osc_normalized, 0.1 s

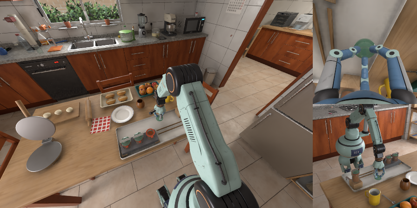R 521 -73 45, 1 0 -100, 96 -28 1, 25, tips 0 -21 146, 18 11 146, -18 10 146. Base. Camera 46 176 763, 63 -29 -72, -42 -91 0

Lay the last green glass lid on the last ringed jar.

[-0.060, 0.061, 0.095, 0.000, 0.000, 0.030, 0.85, 0.000, 0.000, 0.000, 0.000, 0.000, 0.000, 0.000, 0.000, 0.000, 0.000, 0.000, 0.000]
